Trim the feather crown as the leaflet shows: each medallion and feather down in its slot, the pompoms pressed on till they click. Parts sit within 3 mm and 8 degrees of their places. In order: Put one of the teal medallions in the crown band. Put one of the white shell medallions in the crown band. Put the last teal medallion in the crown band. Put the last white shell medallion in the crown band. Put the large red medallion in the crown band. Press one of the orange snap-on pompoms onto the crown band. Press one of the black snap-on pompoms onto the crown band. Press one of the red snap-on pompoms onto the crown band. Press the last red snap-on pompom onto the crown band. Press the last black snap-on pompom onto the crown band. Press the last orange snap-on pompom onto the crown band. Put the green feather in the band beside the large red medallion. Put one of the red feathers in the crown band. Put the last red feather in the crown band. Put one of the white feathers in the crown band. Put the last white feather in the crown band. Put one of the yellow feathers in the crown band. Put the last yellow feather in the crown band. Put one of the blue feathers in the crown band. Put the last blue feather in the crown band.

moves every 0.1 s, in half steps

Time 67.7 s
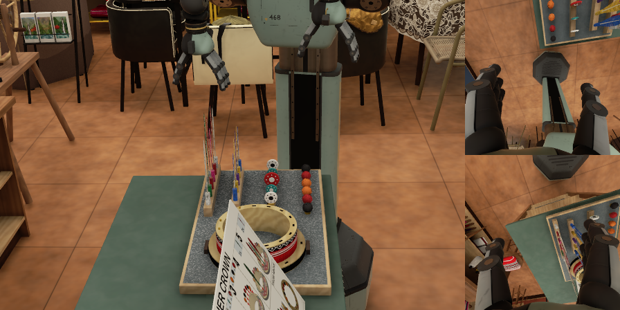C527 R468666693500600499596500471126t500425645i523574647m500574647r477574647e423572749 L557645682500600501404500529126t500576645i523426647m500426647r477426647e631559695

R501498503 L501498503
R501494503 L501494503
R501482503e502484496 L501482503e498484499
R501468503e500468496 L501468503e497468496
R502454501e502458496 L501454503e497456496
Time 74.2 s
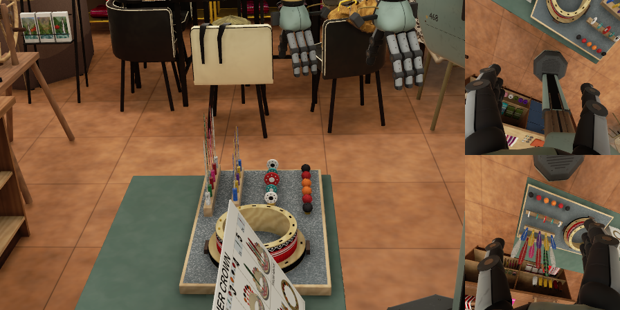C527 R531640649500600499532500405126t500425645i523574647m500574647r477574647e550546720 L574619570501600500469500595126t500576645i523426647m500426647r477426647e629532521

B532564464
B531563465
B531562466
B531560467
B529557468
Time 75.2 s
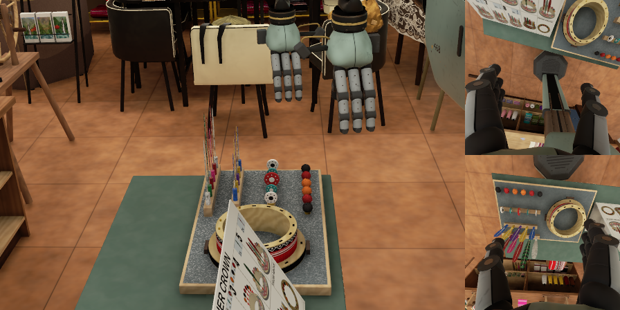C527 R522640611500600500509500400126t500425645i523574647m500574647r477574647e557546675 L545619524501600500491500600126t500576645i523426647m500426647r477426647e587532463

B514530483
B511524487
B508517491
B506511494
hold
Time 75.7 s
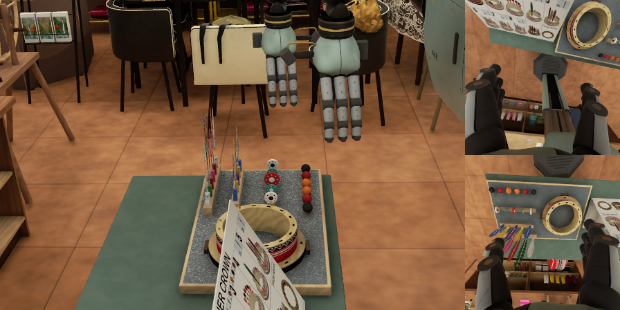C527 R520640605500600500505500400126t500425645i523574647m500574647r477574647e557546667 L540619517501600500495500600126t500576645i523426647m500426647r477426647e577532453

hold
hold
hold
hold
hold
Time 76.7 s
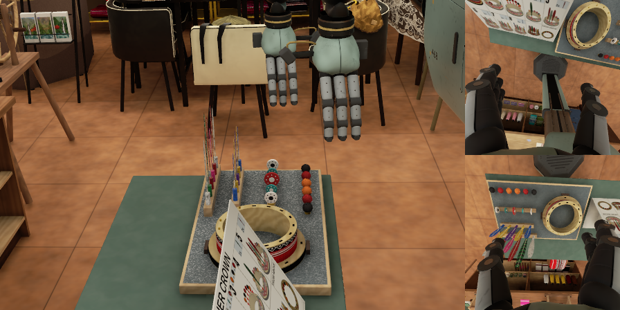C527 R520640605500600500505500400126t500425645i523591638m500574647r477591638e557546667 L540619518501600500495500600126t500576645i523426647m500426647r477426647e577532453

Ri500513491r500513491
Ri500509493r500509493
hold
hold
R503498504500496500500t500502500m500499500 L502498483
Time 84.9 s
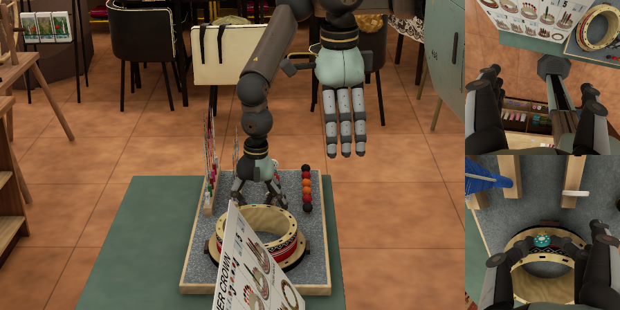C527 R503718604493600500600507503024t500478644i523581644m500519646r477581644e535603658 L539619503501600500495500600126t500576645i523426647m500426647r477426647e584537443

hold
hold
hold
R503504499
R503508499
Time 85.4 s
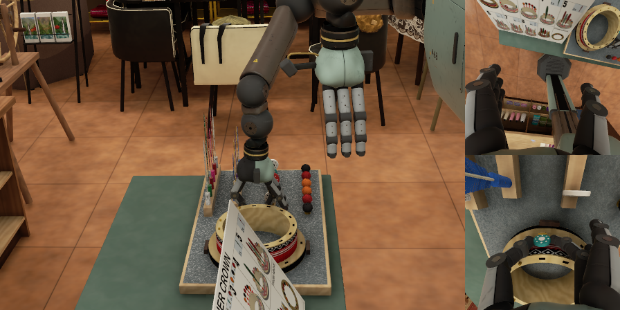C527 R503719604493600500600507503024t500478644i523581644m500519646r477581644e535603657 L539619503501600500495500600126t500576645i523426647m500426647r477426647e584537443

R502510501
R502508501
R502504501
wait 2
Rt500508498m500488497
Rt500501500m500499500
Rt500499500m500501500
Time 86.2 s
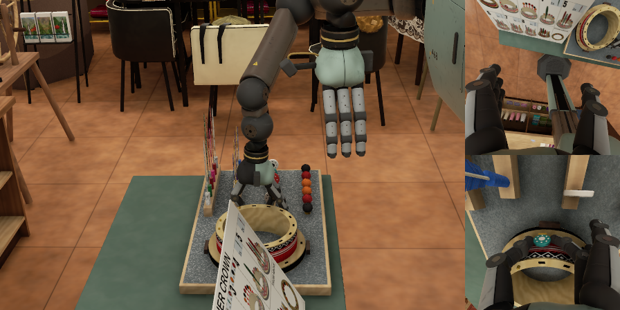C527 R503721604493600500600507504026t500477645i523581644m500521646r477581644e535605657 L539619503501600500495500600126t500576645i523426647m500426647r477426647e584537443

hold
Rt500499500
Rt500499500m500501500
Rt500495500i500501499m500505500r500501499
Rt500493500i500511493m500508500r500511493
Ri500516490m500506500r500514492
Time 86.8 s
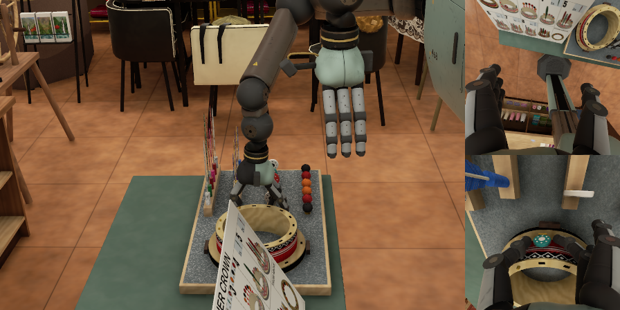C527 R503721604493600500600507503035t500472645i523583643m500525646r477583643e535605657 L539619503501600500495500600126t500576645i523426647m500426647r477426647e584537443

Rt500498500i500515490r500515490
Ri500511492r500512491
Ri500507494
Ri500505496r500505496
hold
Rr500501499
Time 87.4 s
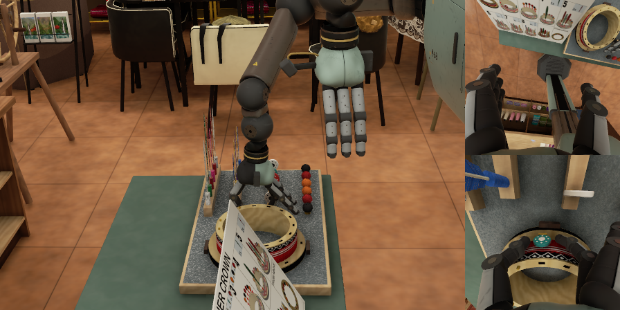C527 R503721604493600500600507503041t500470645i523602629m500529646r477602630e535605657 L539619503501600500495500600126t500576645i523426647m500426647r477426647e584537443

R502486501t500496500m500504500
R502466501t500492500m500507500
R504456505500502500500t500491500m500509500r500502498
R509460509499502497500r500503497
R518468525500506496500
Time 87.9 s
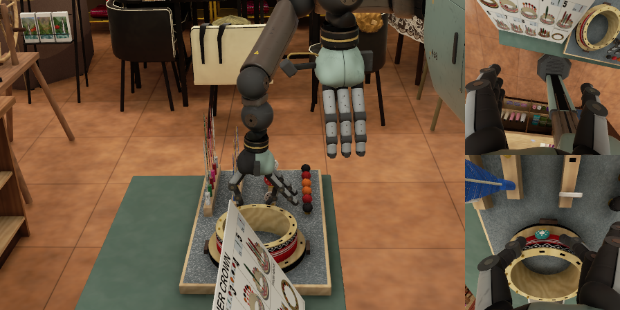C527 R503713605494600500600506503056t500463645i523602629m500537646r477600631e536600660 L539619503501600500495500600126t500576645i523426647m500426647r477426647e584537443

R531478543500508496500
R540486557499510493500
R542494562499510493500e531488545
R538504553500508496500
R524514533500506496500r500504497
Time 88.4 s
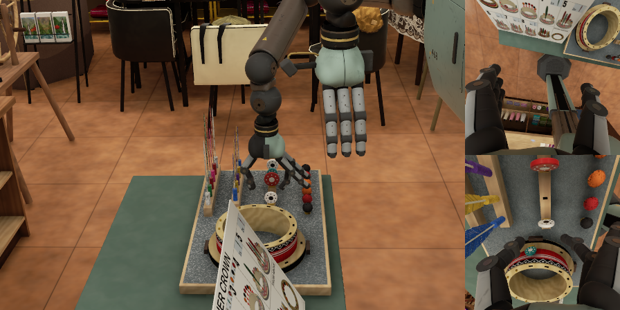C527 R512710619498600500600502494059t500461645i523602629m500538646r477600631e543597672 L539619503501600500495500600126t500576645i523426647m500426647r477426647e584537443

R513514518
R503506506500502500500r500502498
hold
hold
hold
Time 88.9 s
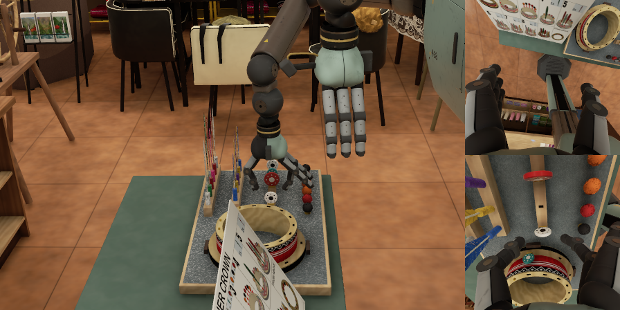C527 R514713621500600500600500492059t500461645i523602629m500538646r477603629e545598673 L539619503501600500495500600126t500576645i523426647m500426647r477426647e584537443

R503512499t500503500m500497500
R503524499t500507500m500493500
R503530499t500510500m500490500
R501528498t500512500m500489500
R503522499t500512500m500488500
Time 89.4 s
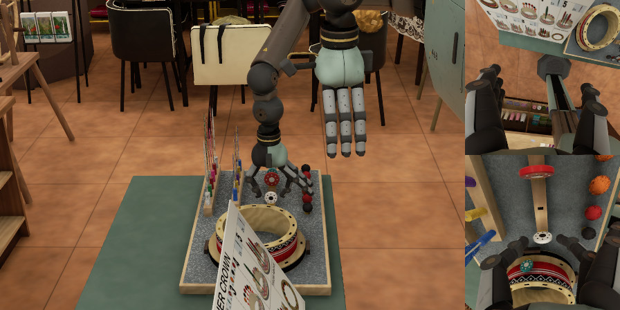C527 R514719621500600500600500492042t500469645i523602629m500529646r477603629e544602672 L539619503501600500495500600126t500576645i523426647m500426647r477426647e584537443

R503510499t500505500m500496500
R503502499500500500500t500505499m500493499r500498502
R502500501t500509497i500497503m500485495r500494505
Rt500515495i500493506m500477491
Rt500515495i500492506r500494505
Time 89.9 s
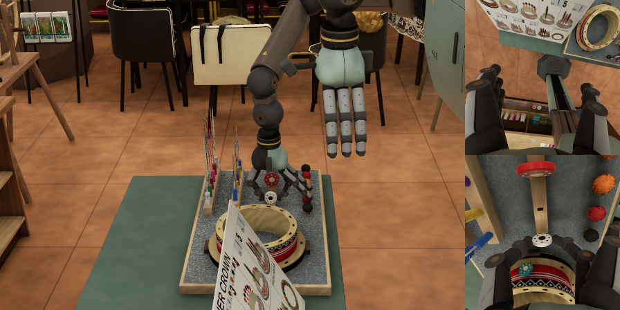C527 R514720621500600500600500492029t500475644i523600632m500522646r477598633e544603671 L539619503501600500495500600126t500576645i523426647m500426647r477426647e584537443

Rt500516495i500493506m500478492r500494505
Ri500494505r500494505
R503496499i500493504r500493505
R504478500500502500500i500495503
R505458498500504500500
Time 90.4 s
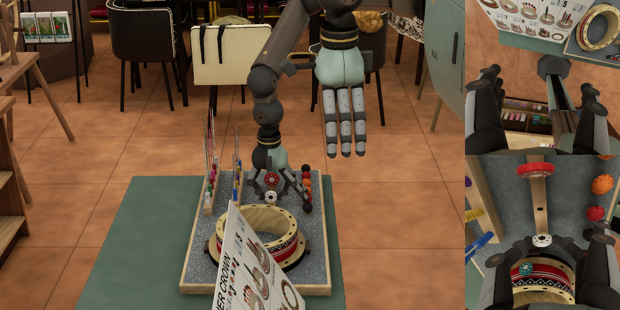C527 R514719621500600500600500492028t500476644i523586642m500522646r477590640e544602672 L539619503501600500495500600126t500576645i523426647m500426647r477426647e584537443

R511444492500514500500r500497502
R517436484500526500500
R527430474500534500500
R534430466501538498500e494470495
R532438456503536499500
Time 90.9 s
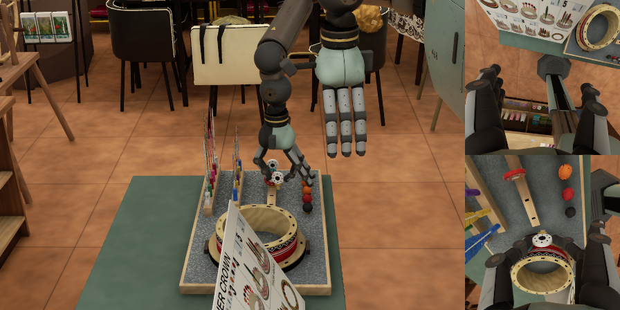C527 R519702615500600500595500468028t500476644i523584643m500522646r477587641e545595675 L539618503501600500495500600126t500576645i523426647m500426647r477426647e584537443

R525452448503532499500
R516470439500532500500
R508488437500530500500
R504512445500528500500
R502534458500528500500
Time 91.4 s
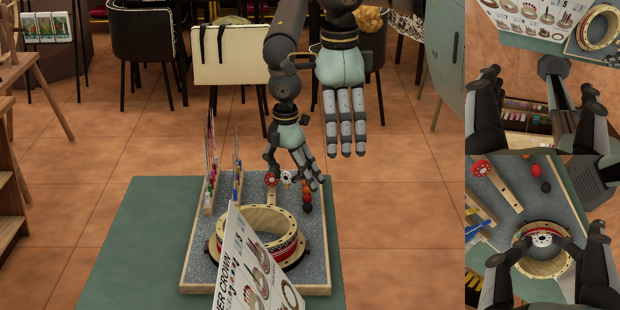C527 R523696600500600500581500442028t500476644i523584643m500522646r477587641e538594664 L539619502501600500495500600126t500576645i523426647m500426647r477426647e584537443

R500552473500528500500
R501564485500528500500e488536476
R501562494500518500500
R503548499
R502526501
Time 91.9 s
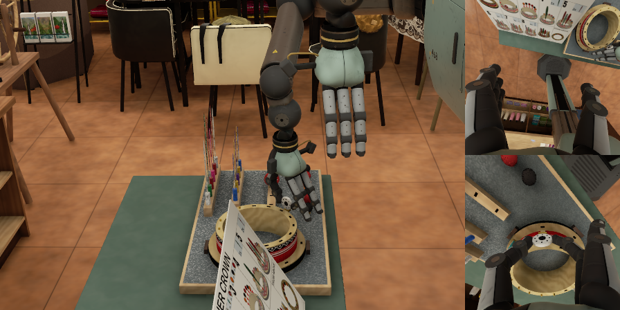C527 R523711596500600501569500428028t500476644i523584643m500522646r477587641e535604658 L539619503501600500495500600126t500576645i523426647m500426647r477426647e584537443

hold
hold
hold
R500504500502500505500
R497508496503500508500
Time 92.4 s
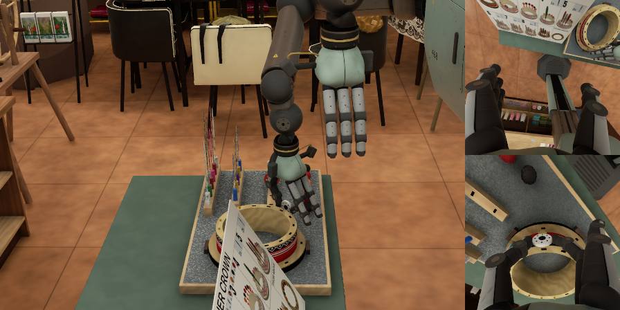C527 R522713596498600501569502428028t500476644i523584643m500522646r477587641e535604658 L539619503501600500495500600126t500576645i523426647m500426647r477426647e584537443

R500510496
R501508498502500501500
R502510501
R502510501
R504508502
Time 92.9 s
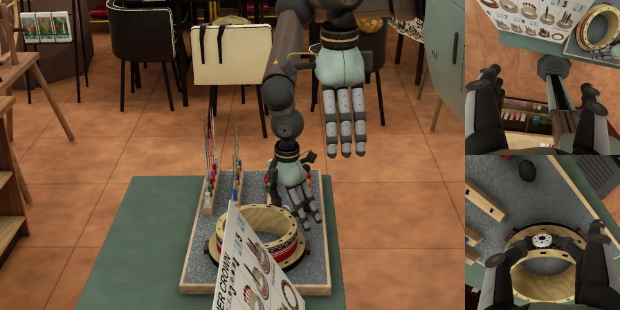C527 R522716595497600502569504428028t500476644i523584643m500522646r477587641e534606656 L539619502501600500495500600126t500576645i523426647m500426647r477426647e584537443

R502506501
R502506501
R503506499
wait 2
R502500501
hold
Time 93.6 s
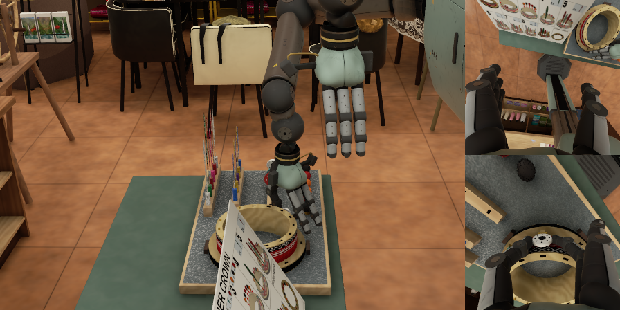C527 R522718595497600502569504428028t500476644i523584643m500522646r477587641e535608655 L539619503501600500495500600126t500576645i523426647m500426647r477426647e584537443

hold
hold
R500504500
R500508500
R502510501
R502508501
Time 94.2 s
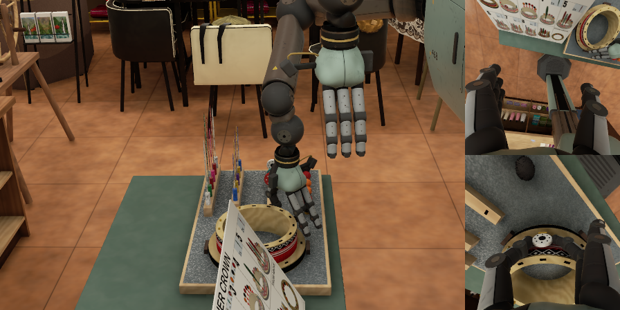C527 R522720595497600502569504428028t500476644i523584643m500522646r477587641e535609655 L539619502501600500495500600126t500576645i523426647m500426647r477426647e584537443

R502504501
hold
hold
Rt500508498i500503498m500489497
R502498501t500501500i500501500m500499500
Rt500499500m500501500
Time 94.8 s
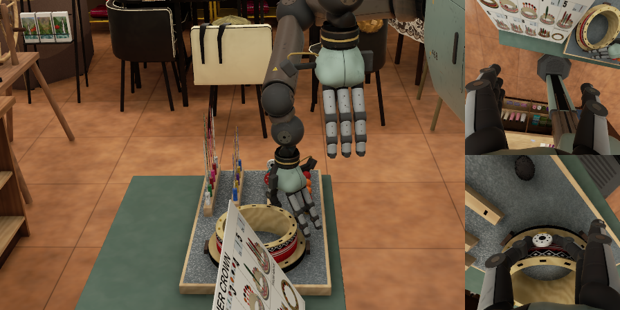C527 R522720595497600502569504428030t500475645i523583644m500523646r477587641e535609655 L539619503501600500495500600126t500576645i523426647m500426647r477426647e584537443

hold
Rt500499500
Rt500499500m500501500r500501499
Rt500495500i500504497m500505500r500504498
Rt500492500i500511493m500507500r500509494
Rt500494500i500511493m500505500r500510493
Rt500497500i500511492r500508494
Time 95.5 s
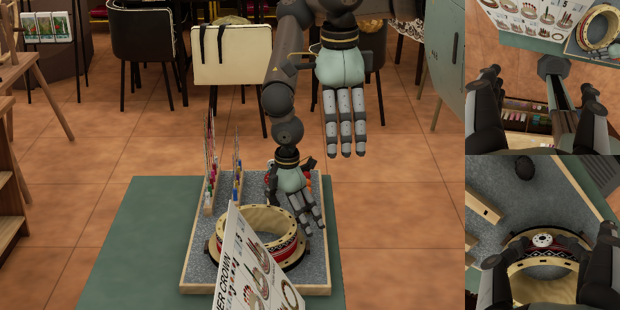C527 R522720595497600502569504428044t500469645i523593637m500530646r477594636e535609655 L539619503501600500495500600126t500576645i523426647m500426647r477426647e584537443

Ri500507494r500506495
Ri500504497r500504496
Ri500504497r500504496
hold
Ri500504496
R502486501t500496500i500504496m500504500r500504497
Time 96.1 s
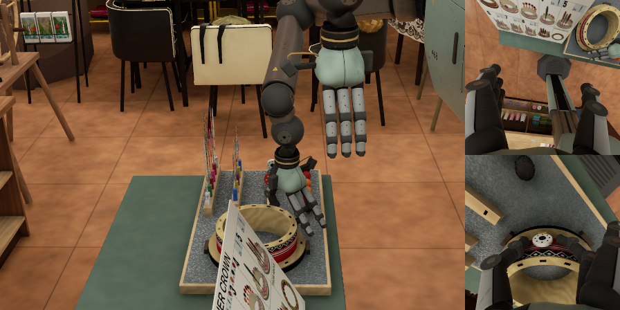C527 R522720595497600502569504428045t500468645i523600632m500530646r477597634e535609655 L539619503501600500495500600126t500576645i523426647m500426647r477426647e584537443

R502464501t500494500i500503497m500506500
R503446504500496500500t500495500
R503442508500490500500r500504496
R501450521500486500500
R499458533500484500500r500504497e513464532
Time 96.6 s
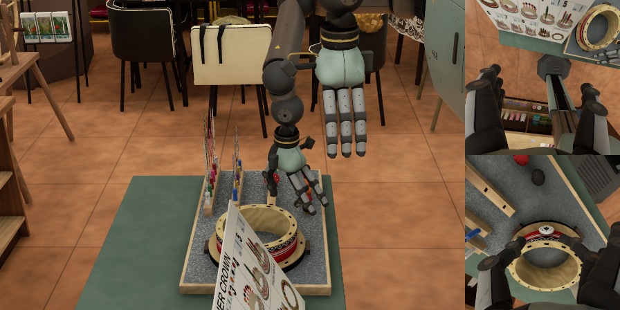C527 R522708597496600502574504432055t500463645i523602629m500536646r477599632e536602660 L539619502501600500495500600126t500576645i523426647m500426647r477426647e584537443

R497470548499482497500r500502498
R496480563499480497500r500504497
R496492577498476499500r500502498
R495500588498472499500r500501499
R494508598499470497500
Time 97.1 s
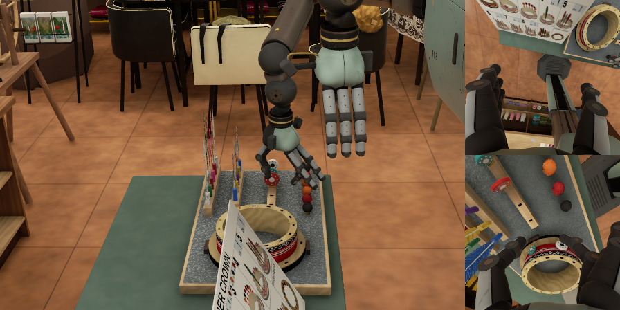C527 R520704618498600500588502452055t500463645i523602629m500536646r477601631e546596675 L539619503501600500495500600126t500576645i523426647m500426647r477426647e584537443

R492514602501470498500r500502498e551492554
R493518605500468500500e553490550
R492518602498466499500
R494518598499468497500
R495518592500470500500
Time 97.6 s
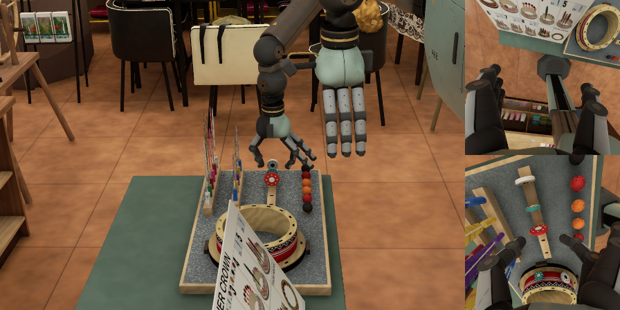C527 R518709644500600500597500478055t500463645i523602629m500536646r477601631e560595688 L539619503501600500495500600126t500576645i523426647m500426647r477426647e584537443

R494520571500476500500
R497524548500482500500
R499518524500488500500
R501506507
hold
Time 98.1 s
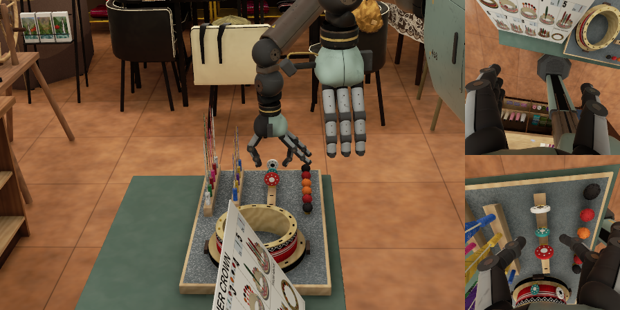C527 R517714655500600499600500492055t500463645i523602629m500536646r477601631e564597691 L539619503501600500495500600126t500576645i523426647m500426647r477426647e584537443

R504498497502500501500
hold
hold
R501510498t500503500m500497500r500502498
R501522498t500507500m500493500
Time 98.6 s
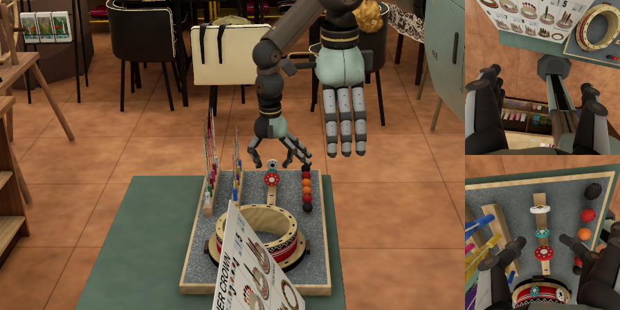C527 R517715655500600500600500492053t500464645i523602629m500535646r477600631e564597691 L539619503501600500495500600126t500576645i523426647m500426647r477426647e584537443

R503528499t500510500m500490500
R502526501t500512500m500489500
R502518501t500512500m500489500
R503510499t500506500m500495500
Rt500505499i500499501m500493499r500502498
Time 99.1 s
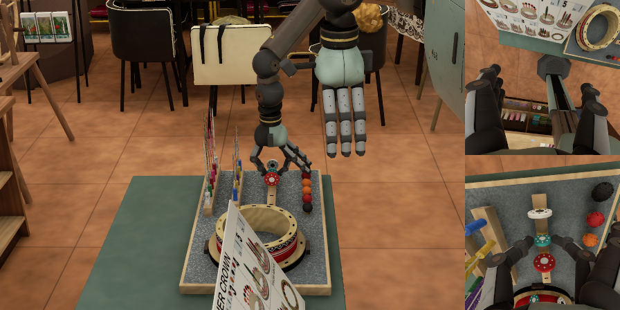C527 R517721655500600500600500492028t500477645i523602629m500522646r477600631e562600689 L539619503501600500495500600126t500576645i523426647m500426647r477426647e584537443

Rt500509497i500495504m500485495r500499501
Rt500515494i500494505m500477491r500496503
Rt500515494i500494505m500478491r500494505
Rt500516494i500494505m500478491r500493505
Ri500493505r500493505
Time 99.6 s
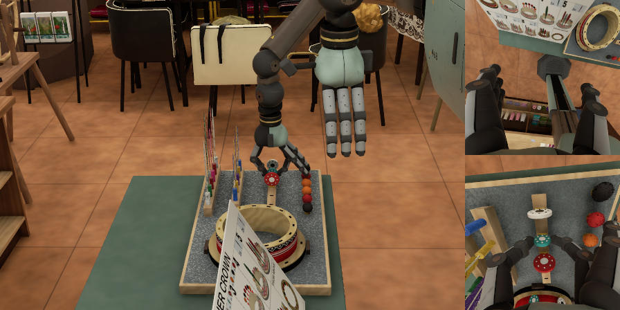C527 R517721655500600500600500492024t500478644i523595635m500520646r477594636e562600689 L539619503501600500495500600126t500576645i523426647m500426647r477426647e584537443

R503494499t500515495i500493504r500494504
R503478499i500493504r500494504
R501458498i500493504r500495503
R501444494i500493504
R501438489500502500500i500493504r500498501
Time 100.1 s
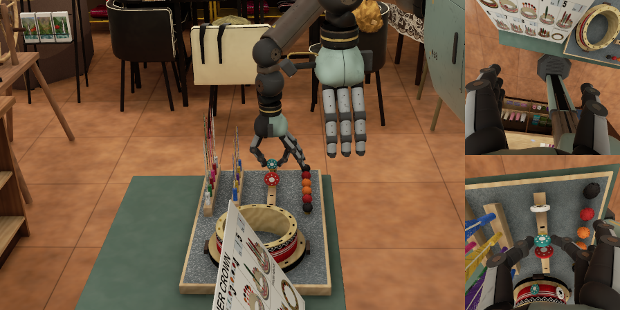C527 R517712655500600500600500492024t500478644i523584642m500520646r477585642e564597691 L539619503501600500495500600126t500576645i523426647m500426647r477426647e584537443

R499438481i500493503r500497501
R497442471
R496450460501502498500r500497501
R494458452i500499501r500496502
R491466439500502500500r500495502
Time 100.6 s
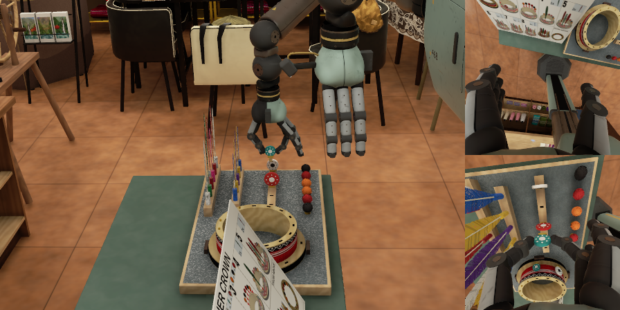C527 R515699647500600500600500491024t500478644i523578645m500520646r477581643e563592690 L539619503501600500495500600126t500576645i523426647m500426647r477426647e584537443

R489474431
R488480424500502500500e449490460
R488488419e443490450 Le500494504
R487492408500502500500
R484496397500502500500
